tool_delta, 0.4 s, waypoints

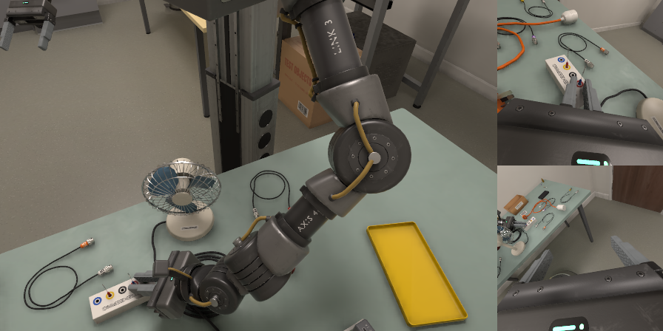R -587 410 840, -11 54 -83, -97 11 20, 110. L -212 636 296, -87 45 21, 24 1 97, 14. Base. Camera 1435, 1 71 70, 100 -1 0

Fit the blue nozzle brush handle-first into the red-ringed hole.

L518500448 B500500500
